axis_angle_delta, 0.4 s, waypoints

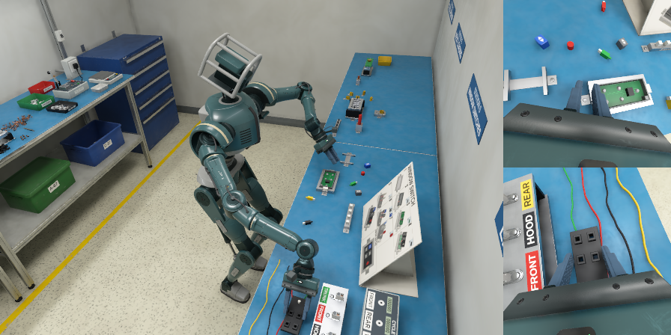R 580 -603 31, 5 -61 -79, -100 -8 0, 53. L 462 214 68, 65 -16 -74, -23 -97 1, 19. Base. Camera 822 -1228 1101, -41 70 -59, 89 46 -6

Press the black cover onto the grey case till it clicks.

right position: 0.0 0.0 0.0; gripper: 2.9
left position: 0.0 0.0 0.0
base: 0.0 0.0 0.0
